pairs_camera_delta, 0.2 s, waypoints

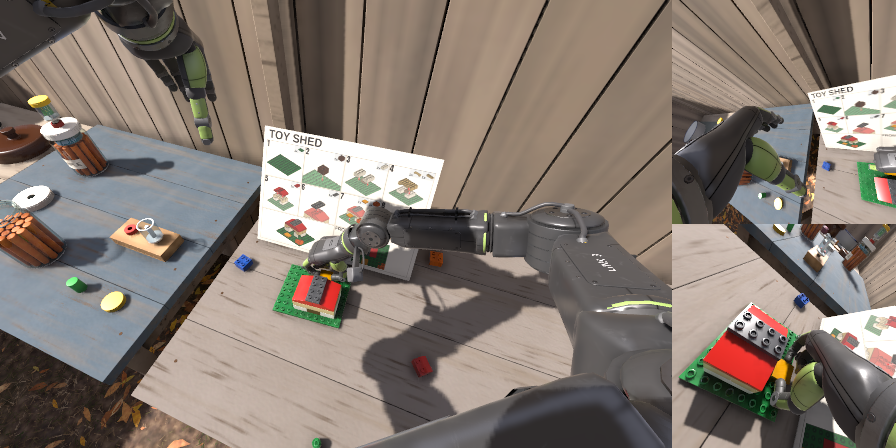R -26 131 727, 0 68 73, -97 -19 18, 16, tips 17 25 107, 18 67 108, 7 45 63, -10 42 56, -21 41 51. L -187 -161 424, 0 64 77, 26 74 -62, 96, tips 15 12 123, 21 -106 124, 4 -106 125, -13 -107 122, -28 -104 102. Base. Camera 654, 0 -64 -77

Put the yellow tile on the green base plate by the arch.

R: position x=-2 y=+0 z=+4 rotation rx=+0.1 ry=+0.0 rz=+0.1 grip=-15 thumb thumb_x=+1 thumb_y=+12 thumb_z=-5 index index_x=+1 index_y=-11 index_z=-5 middle middle_x=+0 middle_y=+0 middle_z=+0 ring ring_x=+0 ring_y=+0 ring_z=+0 little little_x=+0 little_y=+0 little_z=+0 | L: position x=+0 y=+0 z=+0 rotation rx=+0.0 ry=+0.1 rz=-0.1 | base forward=+0 left=+0 turn_left=+0.0
